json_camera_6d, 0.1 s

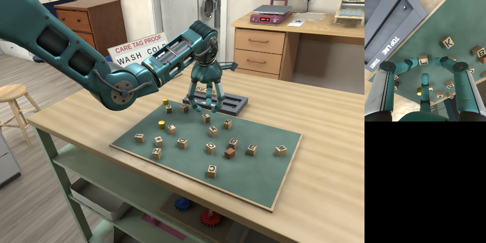R 80 -49 841, 6 87 48, -23 48 -85, 38, tips 0 -27 152, 23 13 152, -24 14 152. Base. Camera 494, -6 -83 -55
{"arm": {"position": [0.080, -0.049, 0.841], "rotation": [0.971, 0.061, -0.232, -0.232, 0.481, -0.845], "gripper": 0.038, "thumb": [0.000, -0.027, 0.152], "index": [0.023, 0.013, 0.152], "middle": [-0.024, 0.014, 0.152]}, "base": [0.000, 0.000, 0.000]}

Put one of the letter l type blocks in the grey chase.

{"arm": {"position": [0.082, -0.051, 0.840], "rotation": [0.985, -0.137, 0.107, 0.157, 0.435, -0.887], "gripper": 0.038, "thumb": [0.000, -0.027, 0.152], "index": [0.023, 0.013, 0.152], "middle": [-0.023, 0.013, 0.152]}, "base": [0.000, 0.000, 0.000]}
